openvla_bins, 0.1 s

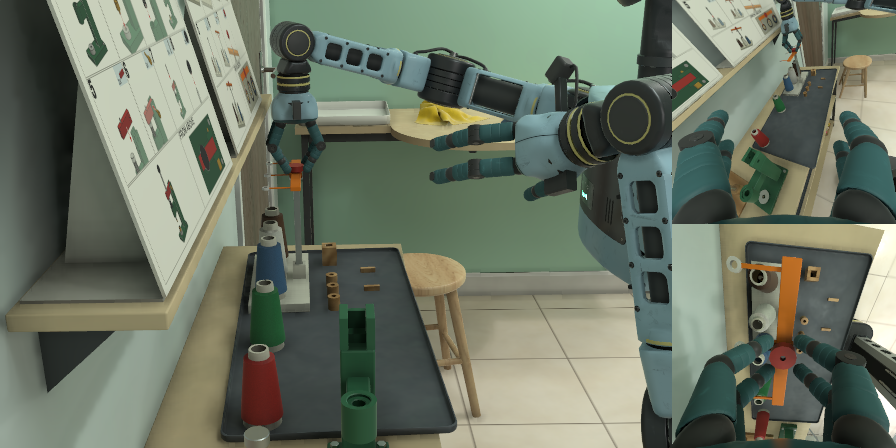R -73 -111 1467, 2 95 32, 99 -6 13, 20, tips 18 -18 131, 19 18 131, -19 18 131, -19 -18 131. L 172 -62 895, -49 16 85, 87 13 48, 112, tips 19 66 131, 19 -66 131, -19 -66 131, -19 66 131. Base. Camera 621, -2 -94 -33

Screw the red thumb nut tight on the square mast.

128 128 128 128 128 128 23 128 128 128 128 128 128 128 128 128 128 128 128 128 128 128 128 128 128 255 128 128 128 128 128 128 128 128 128 128 128 128 128 128 128
